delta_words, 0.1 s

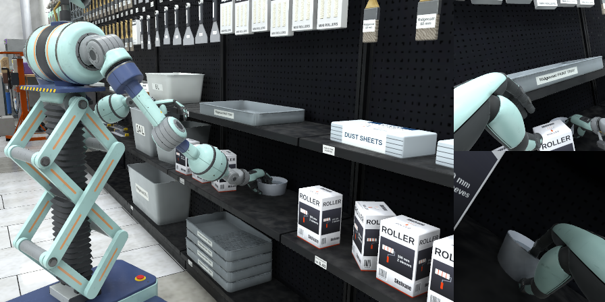R 148 525 1717, 43 82 38, 63 -58 52, 17, tips 15 31 124, 21 64 126, 4 62 126, -12 63 122. L -202 251 1823, 59 75 -31, -81 53 -27, 34, tips 15 -22 124, 21 -71 126, 4 -71 125, -12 -72 121. Camera 1008, 0 21 98, 100 0 0

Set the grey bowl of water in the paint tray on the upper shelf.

R left 1 down 1 away 1 close 9t500504500i500493500m500495500r500495500 L right 0t500501500i500500500m500500501
